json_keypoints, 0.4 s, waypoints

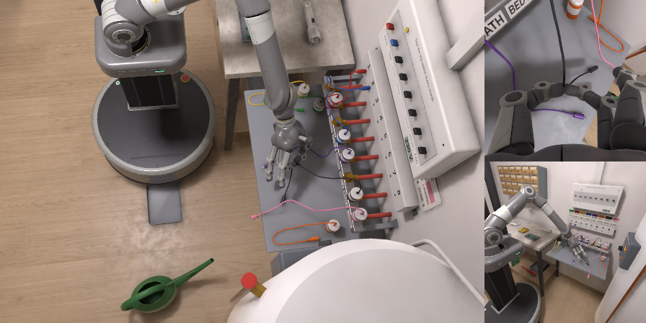R 496 521 74, 58 21 -79, 53 -83 17, 0, tips 0 -13 158, 30 94 176, 0 7 161, -30 95 176. Base. Camera 955 191 1597, -30 9 -95, 11 99 6
{"arm": {"points": [426.6, 495.7, 169.1, 490.3, 528.9, 72.5, 501.0, 512.3, 75.9], "thumb": [0.0, -13.1, 157.8], "index": [30.3, 94.4, 176.3], "middle": [0.0, 6.9, 160.5], "ring": [-30.3, 94.7, 176.2]}, "base": [0.0, 0.0, 0.000]}

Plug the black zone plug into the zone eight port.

{"arm": {"points": [426.8, 495.9, 169.3, 482.3, 541.3, 69.9, 509.0, 499.8, 78.5], "thumb": [0.0, -29.1, 158.0], "index": [30.3, 122.3, 159.0], "middle": [0.0, 26.4, 159.7], "ring": [-30.3, 119.8, 160.7]}}
